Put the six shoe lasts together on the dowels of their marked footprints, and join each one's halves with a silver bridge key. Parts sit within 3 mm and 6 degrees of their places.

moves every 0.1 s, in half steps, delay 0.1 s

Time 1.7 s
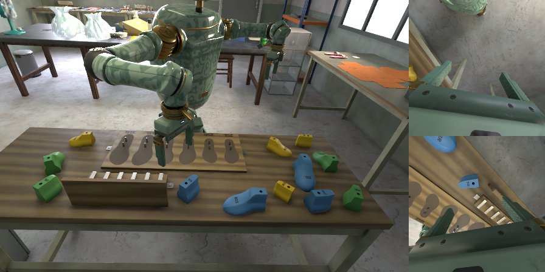C534 R482599376501600500443500418110e423550418 L590593537500600499557500582110e601550608

hold
B501501498
B503503495
L500500500 B506505489
B510508483
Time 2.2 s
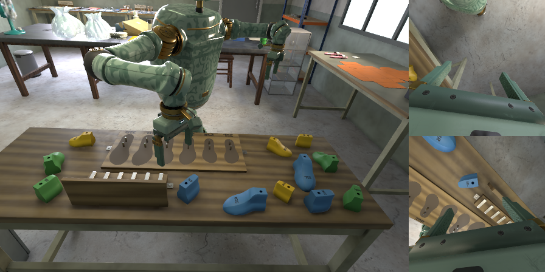C534 R481599376501600500443500418110e423550419 L591593536501600499557500582110e602550607

B514511477
R500498500 B517514472
B519516467
R499498502 B522518463
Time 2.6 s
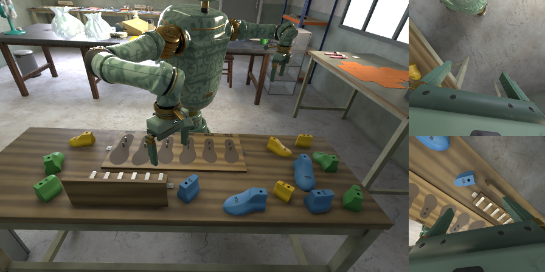C534 R477599377501600500437500422110e421550422 L598593528500600499563500578110e612550600

B524520460
B526521456
B527522454
B529523451
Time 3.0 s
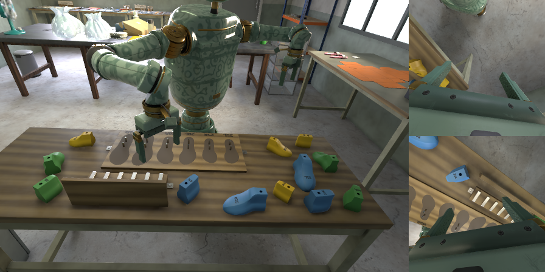C534 R469599378501600499428500430110e419550430 L607593514500600499572500570110e629550584

B530524451
B530524450
B530524450
B529523451
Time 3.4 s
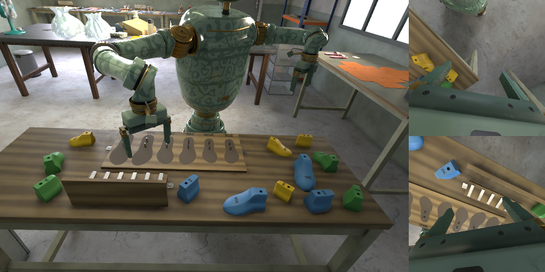C534 R460599381501600499419500441110e418550439 L616593496500600499581500559110e648550562

B528523453
B527522455
B525520457
B523519461
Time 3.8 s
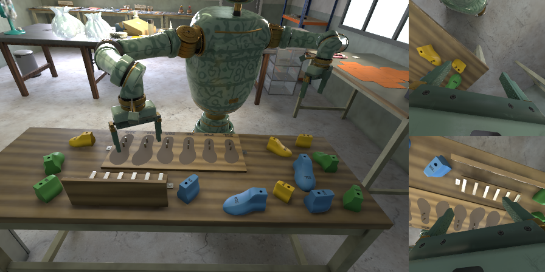C534 R452599385500600499412500453110e419550449 L622593478500600499588500547110e663550539

B521517465
B518515470
B515512475
B512510480
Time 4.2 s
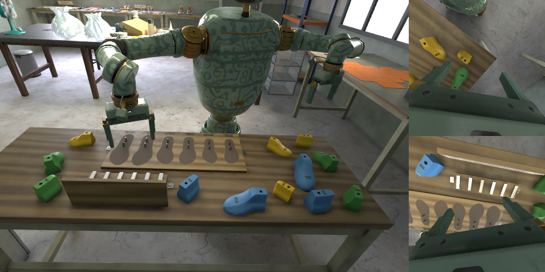C534 R447599389500600499408500462110e420550456 L625593464500600499592500538110e672550520

B509507485
B505504491
hold
hold
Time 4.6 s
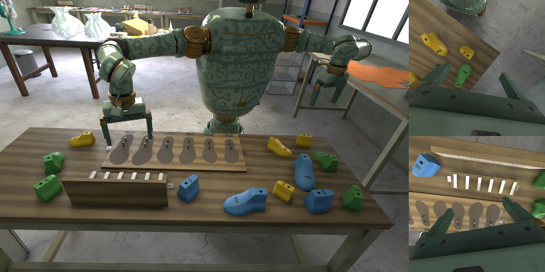C534 R445599390500600499406500465110e420550459 L626593459500600499594500535110e675550511

L499498502
hold
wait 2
R499498502 L499498502
R499496502e500504500 Le501502498
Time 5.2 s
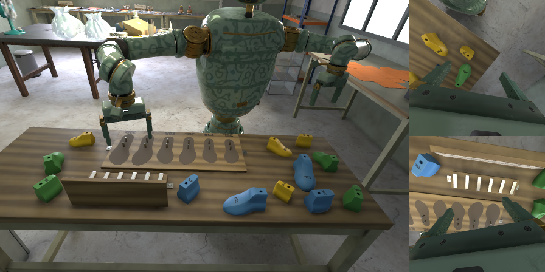C534 R445599390500600499406500465110e420550459 L626593459500600499594500535110e675550511

Re500512500 L500496500e504504495
Re499520497 Le505508493
Re499524496 L500498500e505512491
R500498500e499526496 Le505512491
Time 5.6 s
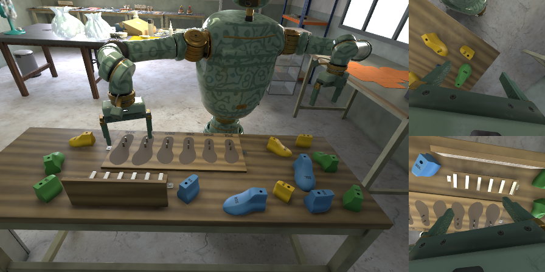C534 R445599390500600499406500465110e420552458 L626593459500600499594500535110e676551510

Re499528496 Le505512491
Re501526496 L500500500e505512491
R500500500e501522496 Le505510493
R500500500e501514496 L499500502
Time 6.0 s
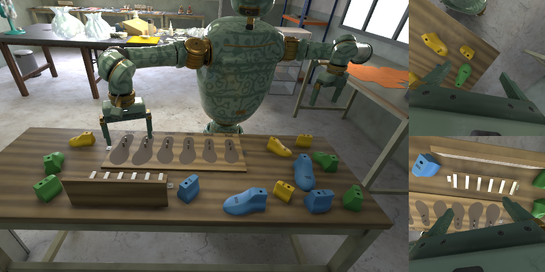C534 R445599390500600499406500465110e420557457 L626593459500600499594500535110e677553509

R499500502 L499500502
hold
hold
hold
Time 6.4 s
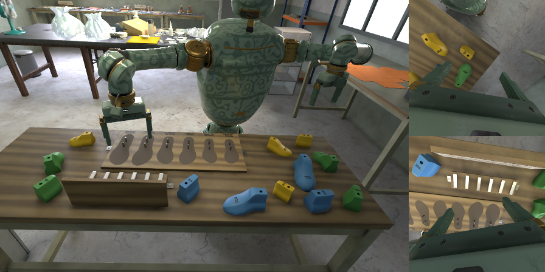C534 R445598390500600499406500465110e420559457 L626593459500600499594500535110e677554508

hold
R506500502500496500500 L499500502500502500500
R518498504500490500500 L499500502500504500500
R549498506500476500500 L500500500500512500500
R579500510500460500500 L499502497500520500500
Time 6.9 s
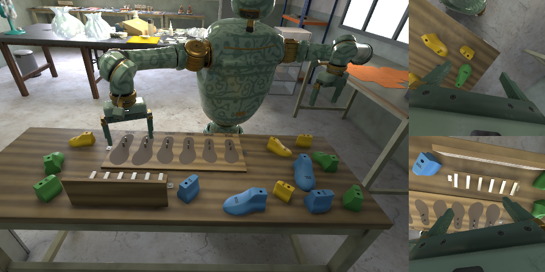C534 R446599391500600499407500462110e420559457 L625593459500600499594500534110e677554508

R610500513500442500500 L497506497500532500500
R630498516500432500500 L496510494500544500500
R640498517500428500500 L496518494500556500500
R643500520500426500500 L494528494500564500500
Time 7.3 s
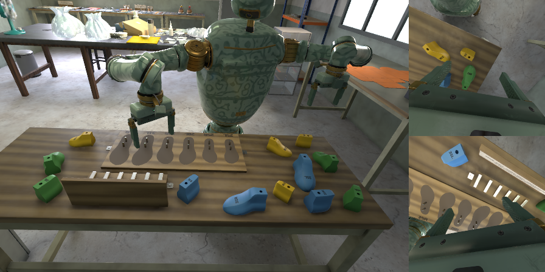C534 R467599393500600499428499431110e425564449 L625594458500600499599500512110e677556507

R643500520500424500500e564508427 L494536494500568500500e493550485
R641498519501424498500e572494428 L494540492498570499500e492556487
R642498518501426498500e582486429 L494544492498572499500e491558489
R644498518501426498500 L494546494498570499460e488556492
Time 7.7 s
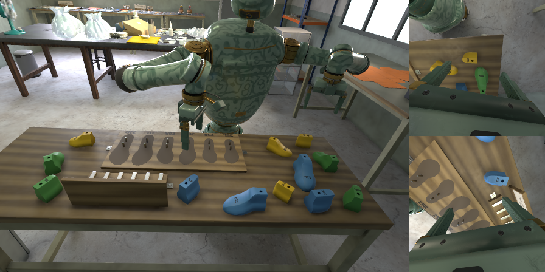C534 R496599397500600499474499404110e438566434 L624601456500600500594500465110e675566504

R644498518500424500500 L492548493500570500460e486558493
R642500518500424500460 L492546493500570500460e485558495
R642502518501426498460 L492546493500570500473
R642506518501426498460 L494546494500570500500e485546499
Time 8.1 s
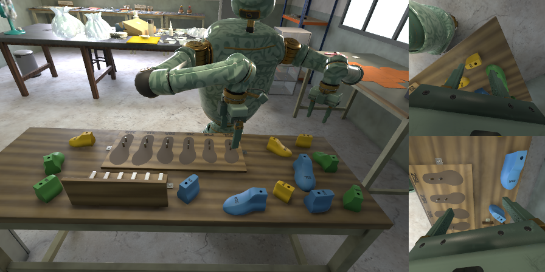C534 R526598401499600499528499404105e460564420 L622611455500600499564499424049e673577502

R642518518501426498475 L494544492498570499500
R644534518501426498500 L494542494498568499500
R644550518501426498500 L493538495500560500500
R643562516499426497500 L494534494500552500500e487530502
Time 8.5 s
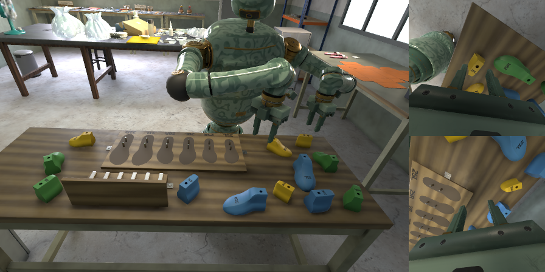C534 R556602405499600500573500432049e486562414 L621621453500600499520499402043e670588503

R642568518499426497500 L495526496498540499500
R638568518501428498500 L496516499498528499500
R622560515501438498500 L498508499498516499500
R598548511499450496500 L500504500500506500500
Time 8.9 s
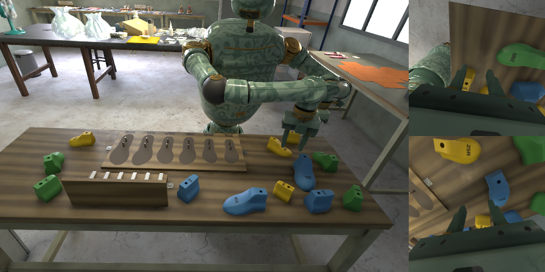C534 R585615408499600500598501479049e514566418 L620627452500600499490499401043e667593503

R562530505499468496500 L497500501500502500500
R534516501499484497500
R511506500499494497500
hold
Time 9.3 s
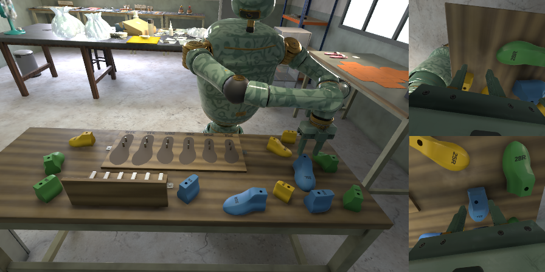C534 R600622410500600500600500504049e529568424 L620627452500600499486499401043e667594503

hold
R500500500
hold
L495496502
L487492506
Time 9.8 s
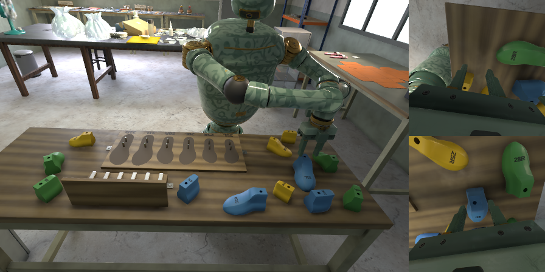C534 R600623410501600499600499506049e529568424 L620627452500600499486499401043e667594503

L467490516
L448492522
L438496527
L440500526
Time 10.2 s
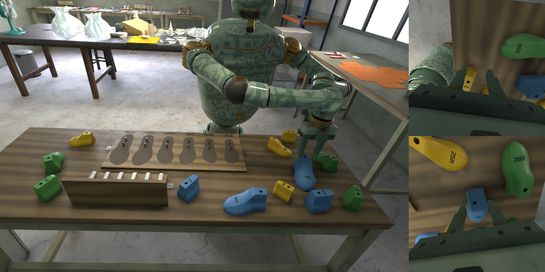C534 R600623410501600499600499505049e529568424 L614626454500600498487499401043e666592500

L459506520
L477508511
L490504505
hold
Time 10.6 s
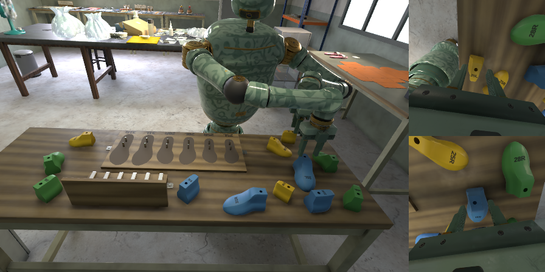C534 R600623410501600499600499505049e529568424 L605627458501600498487498401043e664592496

hold
L499500502
R500502500 L499502502
R497514501502502501500 L500514500
R495526502 L500526500e490530511
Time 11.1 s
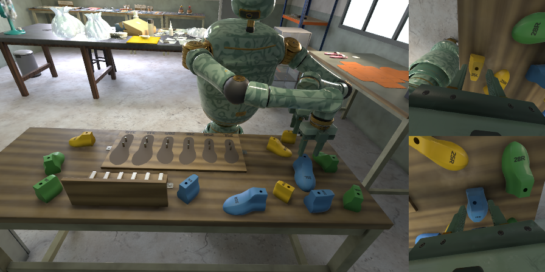C534 R600623410501600499600499505049e529568424 L604627459500600499487499401043e664592496

R496532501 L500530500
R498530499 L499526502
R500518500 L500516500
R499508502500500500460 L500508500500500500460
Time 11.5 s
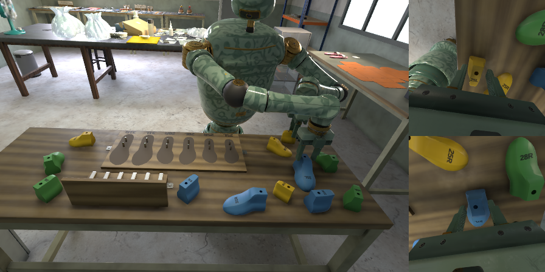C534 R600629410501600500600499504049e529572425 L604633458500600499487499401043e662598498

R499500502500500500460 L500502500500500500460
R499500502500500500460 L499500502500500500460
R499498502500500500490 L499500502500500500490
R499498502500500500490 L499498502500500500490
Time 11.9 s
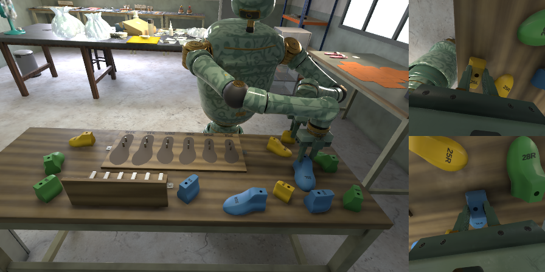C534 R600630410501600501600499504031e529572425 L604634458500600499486499401023e662599499

R500492500500500500490 L500496500500500500490
R497480501 L500494500
R489458502 L499484502
R473442505 L497472501
R442440509e437478468 L494460500500504500500
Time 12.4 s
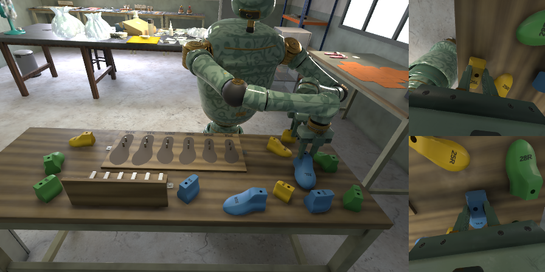C534 R598625410501600501600499504031e528570424 L605632458500600499486499401023e662598498

R410454515500498500500 L485450499500508500500
R381474518 L470444496500516500500
R364490520 L456446491500524500500
R356498524501498503500 L440456490500532500500
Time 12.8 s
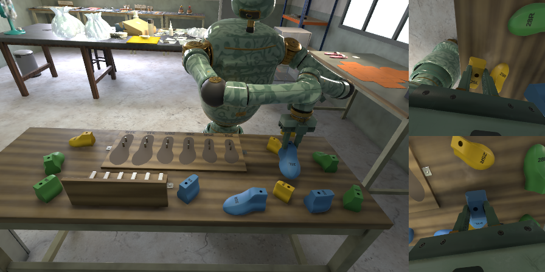C534 R579617413501600500600499505031e509567416 L600622458500600499478499402023e662590492

R356498524 L426464487500540500500
R356498524 L416478486500548500500e440472430
R356498524502498501500 L410488484500552500500e432478434
R355498526 L408494483500552500500e422494443
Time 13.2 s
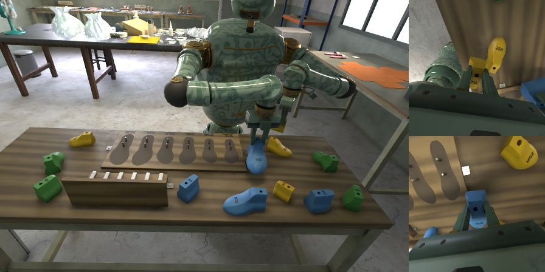C534 R549617418501600500600499506031e481568415 L585616455500600499450499413023e653582478

R356498524 L408498483500552500500e416506450
R356496524499498502500 L408500485499552502500e418502457
R356498524 L408500485499552502500
R358498525500498500500 L408500483499550502500
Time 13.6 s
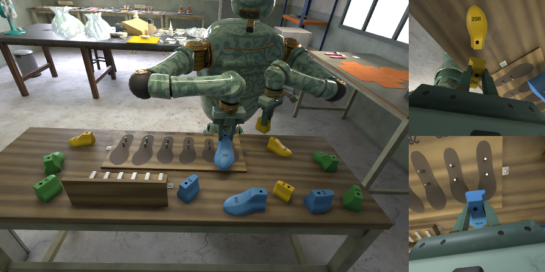C534 R520617422501600500600499508031e451567425 L566616451501600500422500438023e636581467

R358498525500498500500 L408504485499552502500e412508474
R358498525 L408512485499552502500e413512482
R358498525499498502500 L412518484497550501500e415510488
R356498524 L420524485497544501500
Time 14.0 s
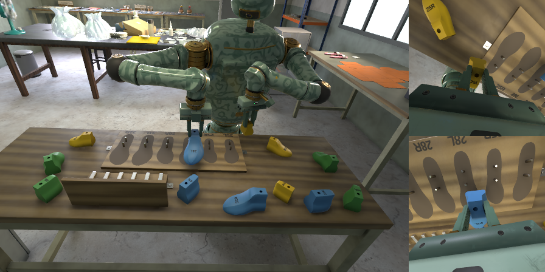C534 R491617427501600500600499509031e425562449 L547617447501600500404500471023e618582461

R359498523499498502500 L432524487499538502500e434522502
R361498524499498502500 L448524491499530502500e450514504
R365498523 L465520492499520502500
R381502520 L480512495499512502500
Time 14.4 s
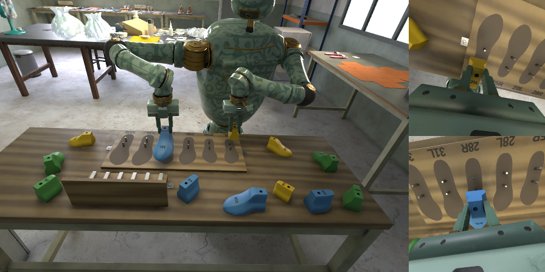C534 R461617431501600500599499511031e413555481 L534622445501600499400501496023e603585460

R404506515e502484575 L492506499
R437510510499498502500
R468510506 L500500500
R489506502
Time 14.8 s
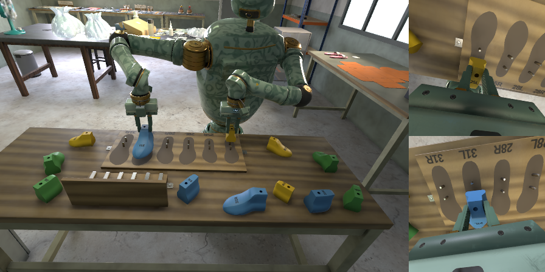C534 R444619434500600500599500512031e413552498 L532624445500600499400500499023e601587461

hold
hold
R502496501
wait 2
R502496501
hold
R502496501
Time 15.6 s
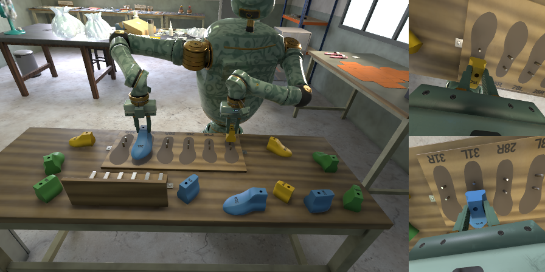C534 R443620434500600500599500512031e413551499 L532624444500600499400500499023e601587461

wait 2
R500500500 L499500502
R497504501498502499500 L499502502500496500500
R497508501 L501506503500494500500
R499506502 L501508503
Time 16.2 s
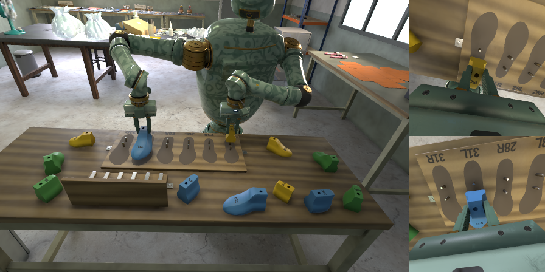C534 R443621434500600499599500511031e413551499 L532624444500600499400500497023e601587461

R502506501 L502508501
R502508501 L500508500
R500508500 L500508500
R501508503 L499508502
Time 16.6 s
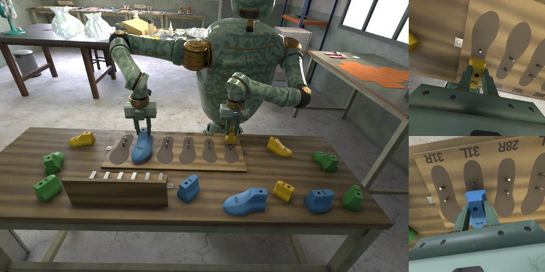C534 R443623434500600499599500511031e413552498 L532626445500600499400500497023e601589462

R501506503 L501508503
R502506501 L502510501
R502506501 L500510500
R502508501 L500508500
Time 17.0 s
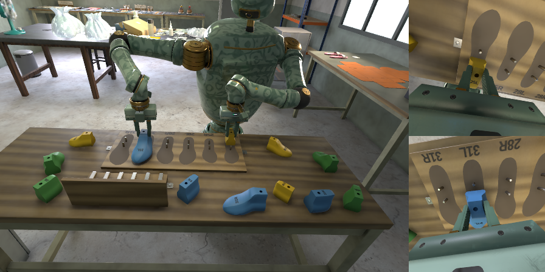C534 R443625434500600499599500511031e413552498 L532629445500600499400500497023e601590463

R501508503 L499508502
R501508503 L501508503
L502506501
R502500501 L502502501
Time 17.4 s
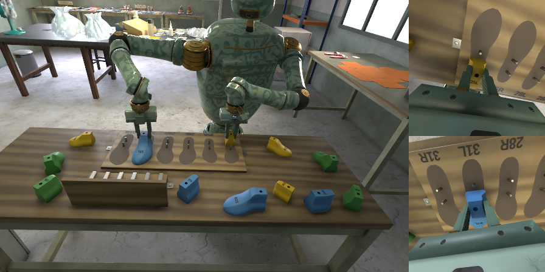C534 R443627434500600499599500511031e413552497 L532631445500600499400500497023e600592463

hold
hold
hold
R500498500
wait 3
R502498501500500500514 L499500502500500500517
hold
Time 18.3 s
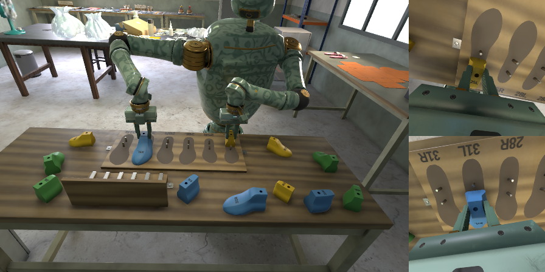C534 R443627434500600499599500511031e413552497 L532631445500600499400500497023e601592463

hold
R499500502
L500498500
R499494502 L500496500
R500486500 L500490500
R503470499500502500500 L502478501
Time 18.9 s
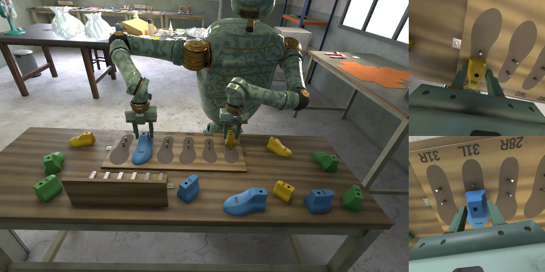C534 R443627434500600499599500511045e413552497 L532631445500600499400500497040e601592463

R507458492500504500500 L502466501500498500500
R522462474502510501500 L506464500500496500500
R539476450502518501503 L515468501500492500500
R557490422500528500500 L534480499500482500500
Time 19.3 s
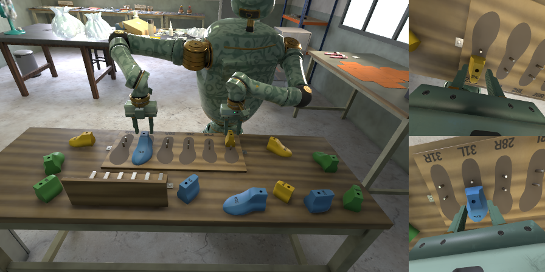C534 R445620432500600499600500507045e413551495 L532625445500600499400500495040e601587461

R571498404500536500500 L556490498500472500503
R581500395500540500500 L577496499500460500500e573490502
R584500392500542500500 L594500499500450500500e590490510
R583498389498542499500 L602500499502446501500e598488517
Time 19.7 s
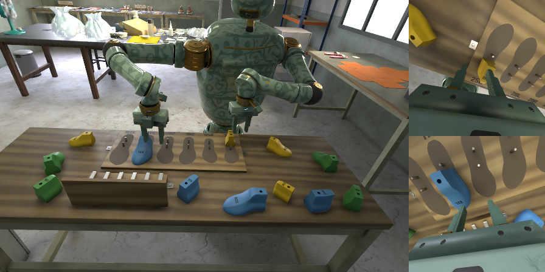C534 R459619413500600500599500484048e415557471 L543622444500600499403499476043e612583460

R582500391497540501500 L606500501503444499500e600486522
R582504391497540501500 L604500500501446498500e594486528
R580510392497540501500 L597502500501450498500
R571514404498536499500e578514417 L578510500500458500500
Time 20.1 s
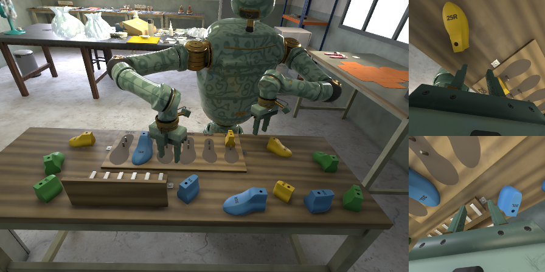C534 R476619391500600500589500455048e428564445 L564623444500600499419499441043e633581465

R557518422498530499500 L559520501500468500500
R535514449497520501500 L535520502501480498500
R516508472497510501500 L517516500
R504502489 L506508502
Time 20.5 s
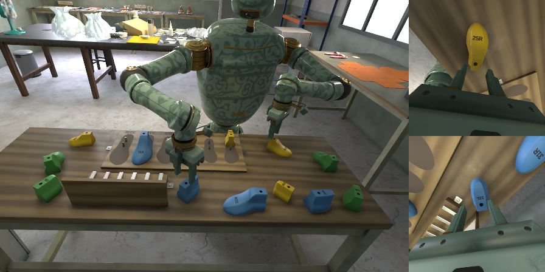C534 R489623374501600501578500437048e443567430 L577626444500600499436499423043e644582471

L502502501500500500500
R500500500
hold
L499500502
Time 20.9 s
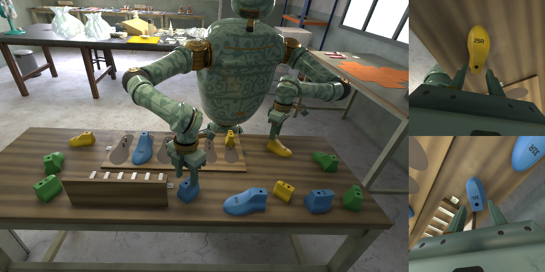C534 R489623373501600500577499436048e444567429 L578627444500600499436499423043e644582472

hold
R497498501
R497498503 L499498502
hold
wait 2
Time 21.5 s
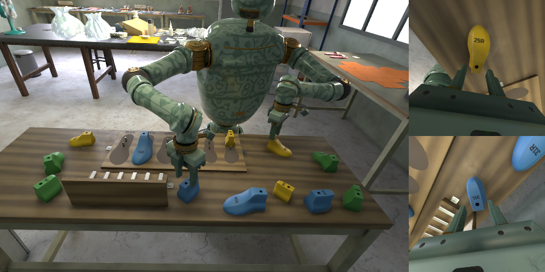C534 R489623373501600500577499436048e444567430 L578627444500600499436499423043e644582472

R500512500 L500514500
R500526500 L500526500
R500532500 L499532502
R500528500 L499528502
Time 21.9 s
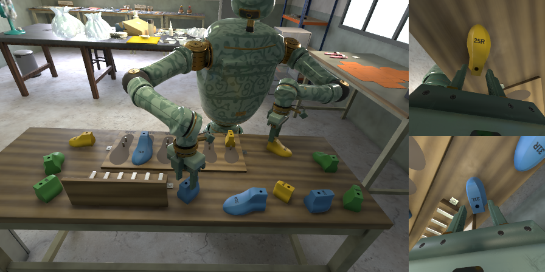C534 R489627373501600500577499436048e444568430 L578630444500600499436499423043e644585472

R499518502 L500518500
R499508502498500499460 L500506500500500500460
R500500500498500499460 L500500500500500500460
R500498500500500500460 L499498502500500500465
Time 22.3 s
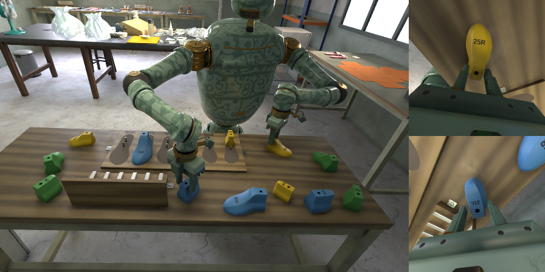C534 R489630373501600499577499436031e444570430 L578634444500600499436499423025e644588473

R499498502500500500490
R499498502500500500490
R499492502500500500490
R501482503 L500492500
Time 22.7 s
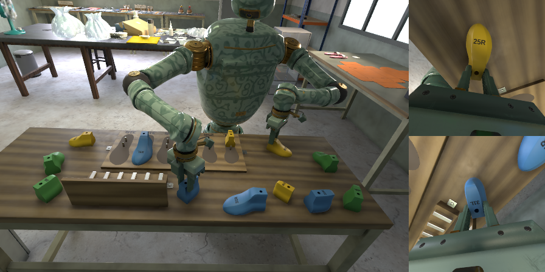C534 R489630373501600499577499436029e444570430 L578634444500600499436500423025e644588473

R507458511500492500500 L499480502
R514432526500480500500 L501468504500502500500e502482494
R531406557500458500500 L498450512500512500500
R546394586500438500500 L497436520500524500500
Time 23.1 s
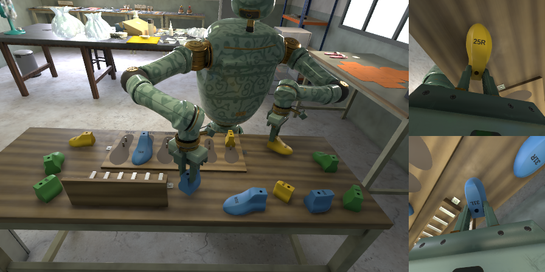C534 R491620376501600499583499444029e443567430 L578629444500600499435500424025e644585473

R559398611500420500500 L495424532500536500500
R567414625502408501500 L495420539500542500500
R569442632502404501500 L495422534500538500500
R569468630503404499500 L497428527501530498500e500446489
